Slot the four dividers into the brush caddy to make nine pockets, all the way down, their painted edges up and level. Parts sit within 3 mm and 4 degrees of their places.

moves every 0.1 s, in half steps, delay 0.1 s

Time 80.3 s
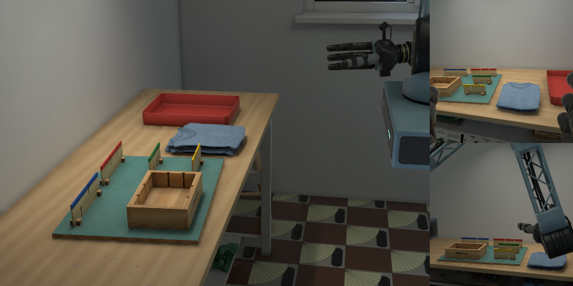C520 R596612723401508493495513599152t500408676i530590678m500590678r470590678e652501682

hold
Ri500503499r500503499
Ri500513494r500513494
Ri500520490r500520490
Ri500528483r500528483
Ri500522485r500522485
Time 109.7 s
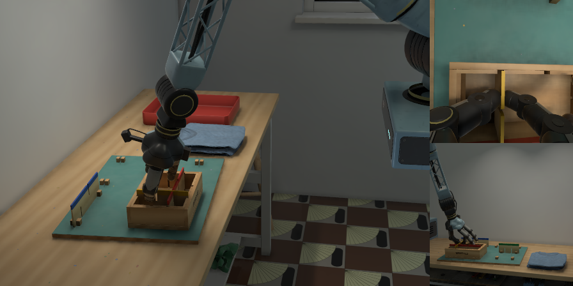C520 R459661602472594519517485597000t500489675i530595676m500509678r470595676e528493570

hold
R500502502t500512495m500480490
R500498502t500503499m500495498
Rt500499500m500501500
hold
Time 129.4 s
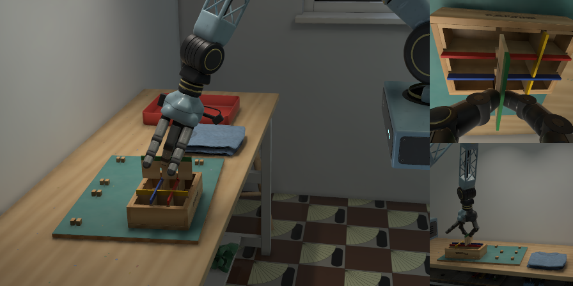C520 R468645618465593493490489401000t500488675i530626656m500508677r470620662e555485639

R500512500
R500510500
R500510500e496510513
R500510500e496512513
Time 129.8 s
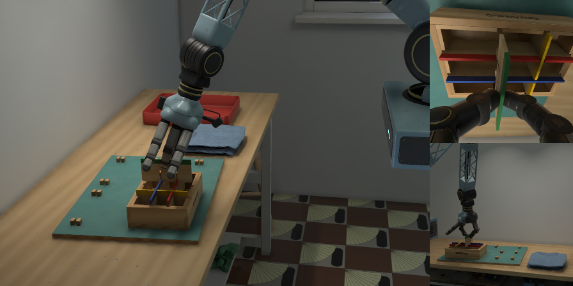C520 R468648618465593493490489401000t500487675i530626656m500508677r470619662e553486639

R500512502e492508499
R500510498500498500500e490504489
R502510500e488502490
R500512502e488502490
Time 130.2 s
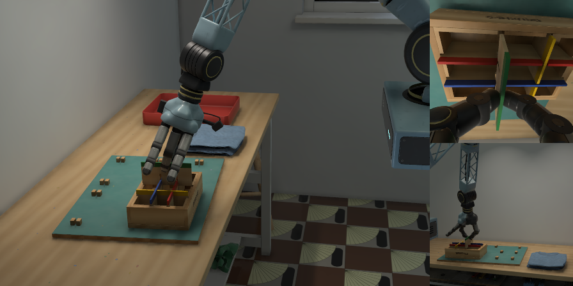C520 R468650618465593493491489401000t500488675i530626656m500508677r470619662e551487638

R500512500e488504490
R500512498e488504488
R500510500e488502488
R500510502e488502486
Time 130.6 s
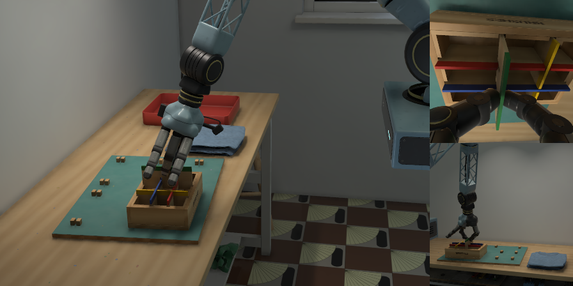C520 R468652618465593493491489401000t500488675i530626656m500508677r470619662e549488637

R500510500e488502486
R500510498e486502484
R500512500e486502484
R500512500e486502484
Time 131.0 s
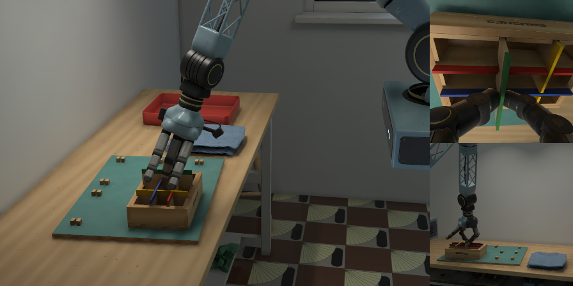C520 R468655618465593493491489401000t500488675i530626656m500508677r470619662e546489633

R500512500e487502482
R500510500e487502480
R500510500e485502480
R500510500e485502480
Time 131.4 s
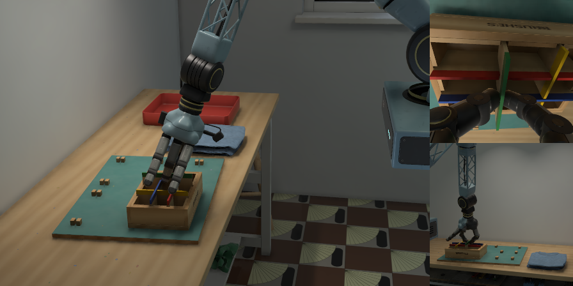C520 R468657618465593493491489401000t500488675i530626656m500508677r470619662e544489630

R500512500e481502478
R500512500e483502478
R500510500
R500512502500502500500
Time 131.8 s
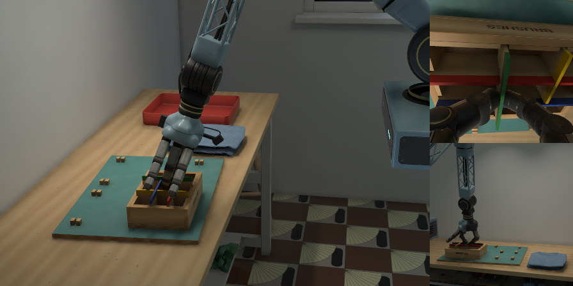C520 R468659618465594493491489401000t500488675i530626656m500508677r470619662e541490626

R498514498
R500512502
R500508500
hold
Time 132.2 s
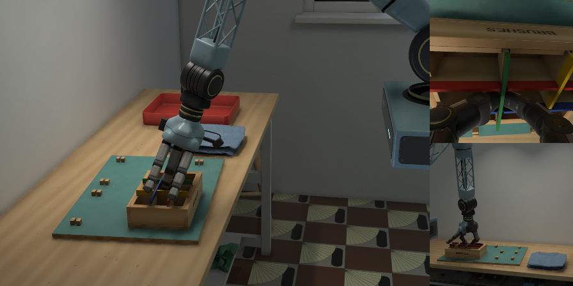C520 R468661618465593493491489401000t500488675i530626656m500508677r470619662e538490621

R500500500
hold
hold
hold
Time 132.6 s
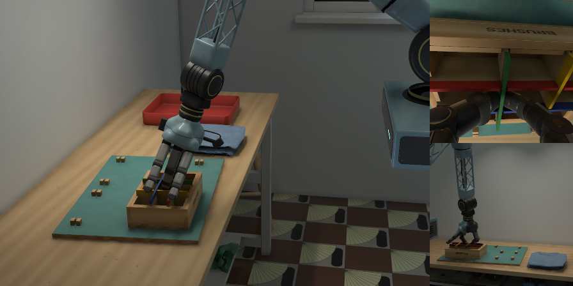C520 R468661618465594493490489401000t500488675i530626656m500508677r470619662e538490622

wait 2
R500500500t500516492i500502498m500475486r500504497
Rt500507497i500501499m500488495r500502498
Rt500499500i500499500m500499500r500499500
R500498500m500501500r500499501
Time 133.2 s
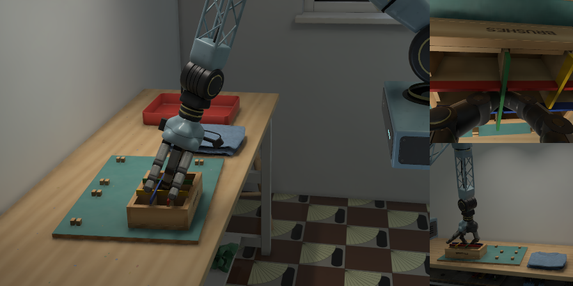C520 R468661618465594493490489401000t500487675i530626656m500509677r470621660e538490622

Ri500501500
R500496500t500500499
R500482500t500498500m500501500r500499501
R500462500t500494500m500506500r500499500e545488562
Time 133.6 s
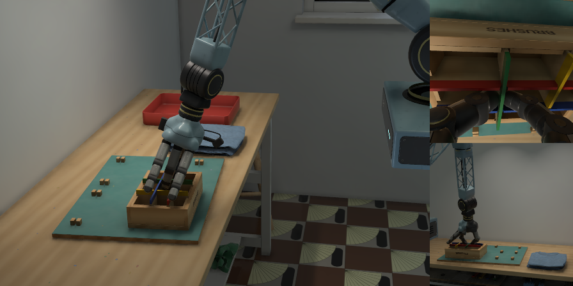C520 R468660618465594493490489401002t500485675i530625657m500511678r470621661e540490625

R500442502t500489501m500511500r500502498e563480572
R502430500t500486501i500499500m500513500r500504496e569474561
R508422497i500499501m500512500r500505496e574468550
R514416496t500494500r500505496e576462538
